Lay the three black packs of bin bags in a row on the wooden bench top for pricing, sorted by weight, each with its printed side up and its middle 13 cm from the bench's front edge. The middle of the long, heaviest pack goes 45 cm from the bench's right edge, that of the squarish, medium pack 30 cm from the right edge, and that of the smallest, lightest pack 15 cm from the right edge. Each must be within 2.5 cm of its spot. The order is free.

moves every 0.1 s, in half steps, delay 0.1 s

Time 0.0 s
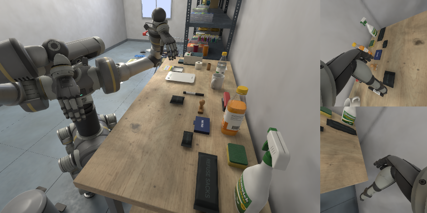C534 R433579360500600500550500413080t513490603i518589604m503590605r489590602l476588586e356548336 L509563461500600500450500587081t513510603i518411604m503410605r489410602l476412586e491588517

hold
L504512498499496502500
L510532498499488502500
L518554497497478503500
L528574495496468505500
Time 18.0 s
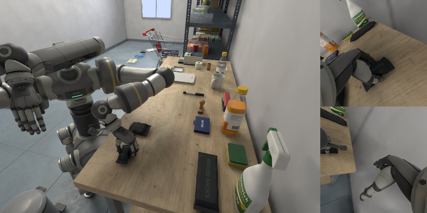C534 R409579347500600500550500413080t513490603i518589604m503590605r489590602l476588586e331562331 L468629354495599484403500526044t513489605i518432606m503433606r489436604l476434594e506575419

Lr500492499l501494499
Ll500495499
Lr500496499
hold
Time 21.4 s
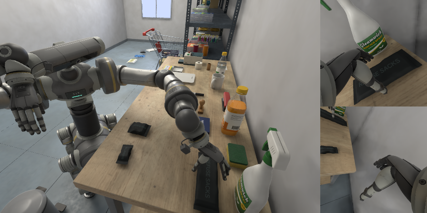C534 R409579346500600500550500413080t513490603i518589604m503590605r489590602l476588586e331562331 L543620328496599484403500526081t513511603i518411604m503410605r489410602l477412585e507579420

hold
hold
hold
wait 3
L500524500
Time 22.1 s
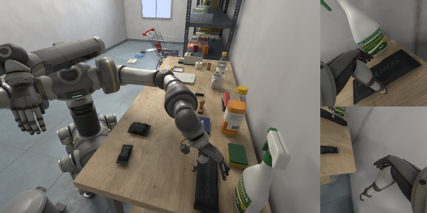C534 R409579347500600500550500413080t513490603i518589604m503590605r489590602l476588586e331562331 L543620328496599483403500526081t513511603i518411604m503410605r489410602l477412585e507579420

L500548500t500496501i500503501m500502500r500502500l500501501
L500548500t500495502m500501500r500504500l500503502
L500530500t500497501m500504500
Ll500502501
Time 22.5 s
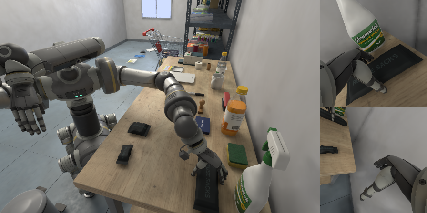C534 R409579346500600500550500413080t513490603i518589604m503590605r489590602l476588586e331562331 L543627327496599484403500526081t513508604i518413605m503411605r489412602l477413586e508581420

L500504503
hold
Lt500495500i500503500m500503500r500503500l500502501
Lt500492500i500506500m500506500r500506500l500504502
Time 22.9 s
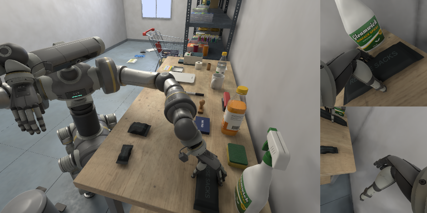C534 R409579347500600500550500413080t513490603i518589604m503590605r489590602l476588586e331562331 L543629328496599483403500526080t513507604i518414605m503414605r489414602l477417588e508582420

L500498500t500489500i500509500m500509500r500509500l500507503
Lt500489500i500510500m500511500r500511500l500509503
Lt500489500i500511500m500511500r500511500l500510502
Lt500493500i500510500m500505500r500506500l500504501
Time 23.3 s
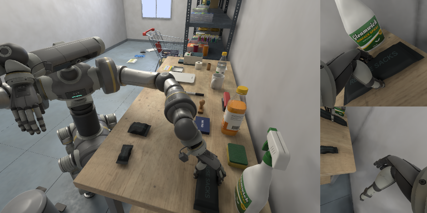C534 R409579347500600500550500413080t513490603i518589604m503590605r489590602l476588586e331562331 L543629328496599483403500526062t513498604i518423605m503423605r489423602l477423591e508582420

Lt500494500i500504500m500505500r500505500l500504500
Lt499495500i500504500m500504500r500504500
Lt500488500i500505500m500503500r500505500l500504500
Lt501476497i500511499m500505499r500504500
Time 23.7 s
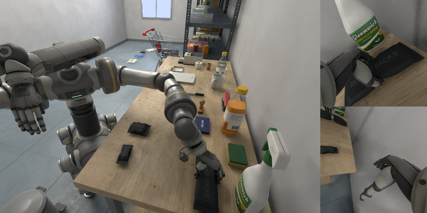C534 R409579347500600500550500413080t513490603i518589604m503590605r489590602l476588586e331562331 L543629328496599483403500526052t513494604i518429606m503430605r489430602l477429592e508582420

Lt502467493i500516498m500508498r500504500l500503500
Lt502470492i500516497m500509498r500506500l500505500
L500488500t500483496i500512498m500508499r500508500l500508500
L500468500t499494499i500508499m500506500r500509500l500509500
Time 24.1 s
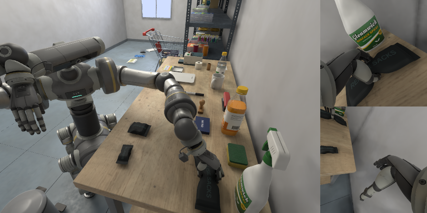C534 R409579347500600500550500413080t513490603i518589604m503590605r489590602l476588586e331562331 L543629328496599483403500526025t515474602i518437605m503436604r489434603l477432592e508582420

L495444506t499500501i500505500r500507500l500508500
L489426519t499501500i500504500r500506499l500506500e506474524
L488438524t499500500i500503500l500505500
L494470513t498498500m500501501
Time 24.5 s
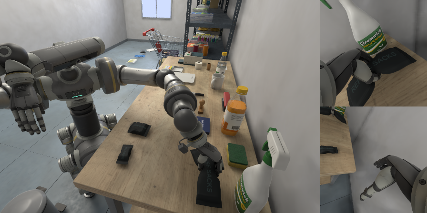C534 R409579346500600500550500413080t513490603i518589604m503590605r489590602l476588586e331562331 L542618329496598483403500526025t514478604i517439605m503441604r489442603l477440592e508578422

Lt499498500i500502500m500500501
hold
Lt499497500i500502500
Li500502500
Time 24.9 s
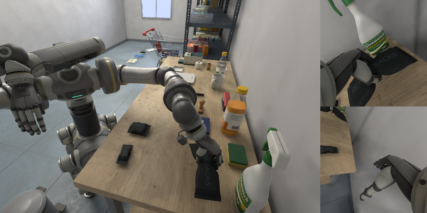C534 R409579346500600500550500413080t513490603i518589604m503590605r489590602l476588586e331562331 L541615331496599484403500526030t514483605i517439605m503441605r489443602l476442592e509576424

hold
L500500500500502500500t499496499
L491500514500508500500
L479498535500516500500
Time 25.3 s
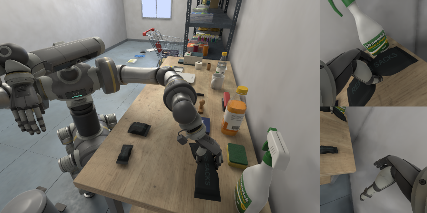C534 R409579346500600500550500413080t513490603i518589604m503590605r489590602l476588586e331562331 L541615331496599483404500526033t514485605i517438606m503441605r489443602l476442592e509576424

L468498557500526500500m500499500
L461498572500532500500
L456500578500536500500i500502500
L453500578500538503500
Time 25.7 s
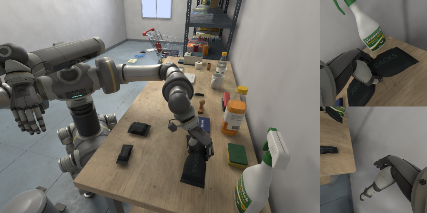C534 R409579347500600500550500413080t513490603i518589604m503590605r489590602l476588586e331562331 L534614342493599484410501543034t514486605i517438606m503440605r489443602l476442592e514576439

L452500580500538503500e509518596
L455498580500536500500e503520593
L455498580500536500500e497516591
L455500580502538501500e493518587
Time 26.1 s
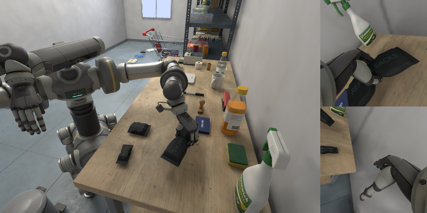C534 R409579347500600500550500413080t513490603i518589604m503590605r489590602l476588586e331562331 L524614360489598487425501567034t514486605i517438606m503440605r489443602l476442592e516580461

L455500577502538501500e488522586
L455498580502536501500
L455498580502536501500
L453498578500538500500
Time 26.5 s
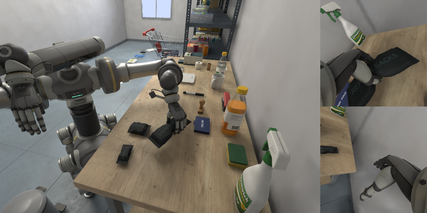C534 R409579346500600500550500413080t513490603i518589604m503590605r489590602l476588586e331562331 L513615377486599491447500585034t514486605i517438606m503440605r489443602l476442592e513584480

L455500577500538500500
L456500578502538501500
L455500580502536501500
L453498578502536501500
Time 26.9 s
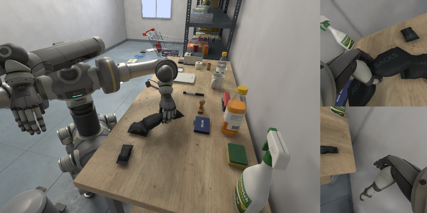C534 R409579347500600500550500413080t513490603i518589604m503590605r489590602l476588586e331562331 L503615395484599495473500596034t514486605i517438606m503440605r489443602l476442592e507589496

L453500578502538501500
L456504578500538500500e453522560
L456516575500538500500e451520556
L457528571502536501500e452526549
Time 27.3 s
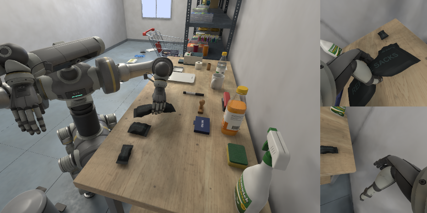C534 R409579346500600500550500413080t513490603i518589604m503590605r489590602l476588586e331562331 L493615412483599500501501600034t514486605i517438606m503440605r489443602l476442592e497595510

L469540553502530501500
L482550534500524500500
L492550516500514500500
L496538505t499495500
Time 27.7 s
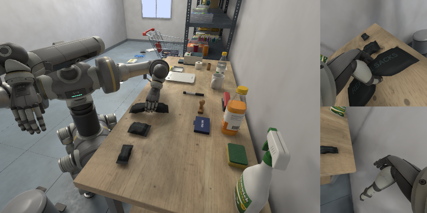C534 R409579347500600500550500413080t513490603i518589604m503590605r489590602l476588586e331562331 L486623424483599504524501597034t514486605i517438606m503440605r489443602l476442592e488600519

L499520502t499500501i500497501m500496501r500496501l500496500
L500506500t499512501i500485501m500484501r500484502l499484499
Lt499521499i500479500m500477501r501477501l499476496
Lt499521497i500479497m500477499r501474499l501479495
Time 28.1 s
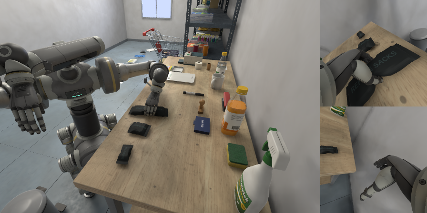C534 R409579347500600500550500413080t513490603i518589604m503590605r489590602l476588586e331562331 L485629425483598504526501597043t513490606i518433607m503435606r489438603l476437592e486601520

Lt500515497r501480497l502487496
Lt500506499m500493499r500489498
Lr500497499
Ll500498499
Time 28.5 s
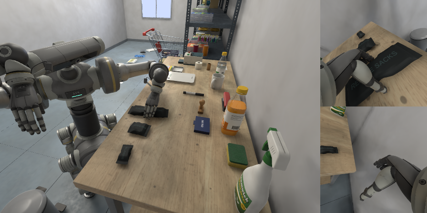C534 R409579347500600500550500413080t513490603i518589604m503590605r489590602l476588586e331562331 L485629425483598504526500597081t513510603i517415606m503413605r490411602l477415587e486601520

Ll499498499
hold
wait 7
L500476500
L499448502
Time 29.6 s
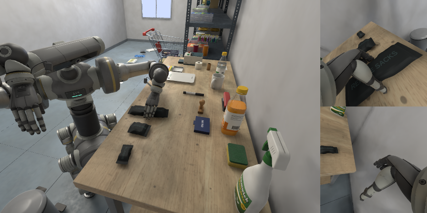C534 R409579347500600500550500413080t513490603i518589604m503590605r489590602l476588586e331562331 L485629425483598504526500597081t512510603i517415606m503412606r490411602l476413586e486601520

L496420507
L493402512e518490484
L489396519e520484483
L485402524
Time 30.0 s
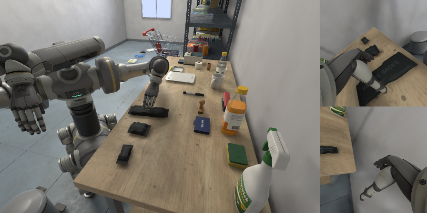C534 R409579347500600500550500413080t513490603i518589604m503590605r489590602l476588586e331562331 L484613426484599504526501597081t512510603i517415606m503412606r490411602l476413586e489600517

L485424524
L490452518
L496478507
L499494502
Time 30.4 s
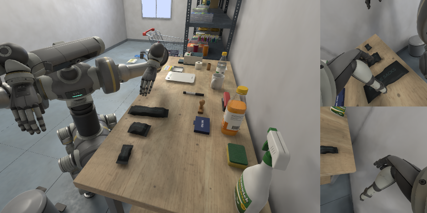C534 R409579347500600500550500413080t513490603i518589604m503590605r489590602l476588586e331562331 L482596431483599504526500597081t512510603i517415606m503412606r490411602l476413586e493598514

hold
L500500500
hold
hold
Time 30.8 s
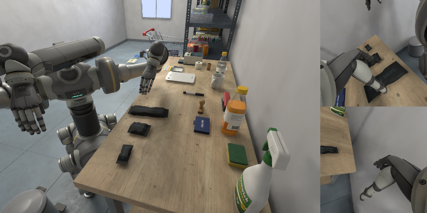C534 R409579347500600500550500413080t513490603i518589604m503590605r489590602l476588586e331562331 L481595431483599504526500597081t512510603i517415606m503412606r490411602l476413586e493598514

hold
hold
hold
hold
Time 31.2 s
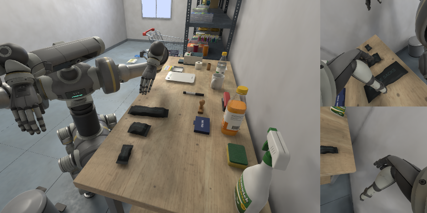C534 R409579347500600500550500413080t513490603i518589604m503590605r489590602l476588586e331562331 L481595431483599504526500597081t512510603i517415606m503412606r490411602l476413586e493598514

done
